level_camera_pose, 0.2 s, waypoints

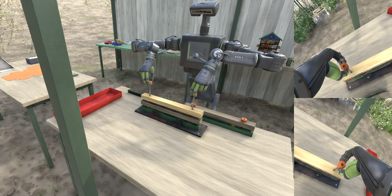R 19 389 1001, 15 98 -9, -59 1 -80, 21, tips 15 28 124, 23 64 125, 6 65 124, -10 43 56, -22 42 51. L 264 387 825, -14 98 10, 58 0 81, 21, tips 16 -30 125, 24 -66 125, 6 -65 125, -10 -43 56, -22 -42 51. Base. Camera 1399, 0 45 89, 100 0 0
R505597500515598491441501420021t500500500i500500500m500500500r500500500l500500500 L566597456486598510558500581021t500500500i500500500m500500500r500500500l500500500 B500500500

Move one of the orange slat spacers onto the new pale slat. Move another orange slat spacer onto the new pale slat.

R504600500515598491441501420006t501507498i500496499m500497499 L566599456486598510558500581006t501492498i500503499m500504498l501500500
